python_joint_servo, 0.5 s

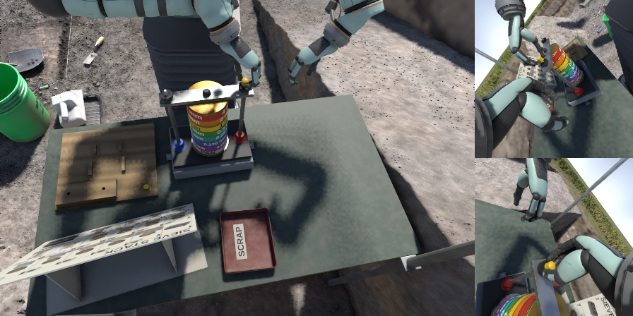R joints 100 24 -75 100 87 -76 78, 412 149 1051, 0 0 -100, 67 74 0, 15, tips 13 26 104, 19 53 105, 4 53 105. L joints 40 107 -42 126 136 -49 -27, 370 300 1022, 0 -1 -100, -47 88 -1, 36, tips 13 -15 104, 18 -63 105, 3 -64 105. Torso joints 271. Base. Camera 900 89 1587, -46 6 -89, 4 100 4
right.servo_j([1.750, 0.411, -1.308, 1.752, 1.516, -1.322, 1.363])
right.gripper.move(0.015)
right.move_thumb(0.013, 0.026, 0.104)
right.move_index(0.019, 0.053, 0.105)
right.move_middle(0.004, 0.053, 0.105)
left.servo_j([0.699, 1.861, -0.732, 2.194, 2.374, -0.861, -0.467])
left.gripper.move(0.036)
left.move_thumb(0.013, -0.015, 0.104)
left.move_index(0.018, -0.063, 0.105)
left.move_middle(0.003, -0.064, 0.105)
torso.move(0.271)
base.move(0.000, 0.000, 0.000)

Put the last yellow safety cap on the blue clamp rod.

right.servo_j([1.778, 0.419, -1.292, 1.746, 1.556, -1.335, 1.357])
right.gripper.move(0.021)
right.move_thumb(0.012, 0.023, 0.104)
right.move_index(0.018, 0.056, 0.105)
right.move_middle(0.004, 0.056, 0.105)
left.gripper.move(0.037)
left.move_thumb(0.013, -0.014, 0.104)
left.move_middle(0.003, -0.063, 0.105)
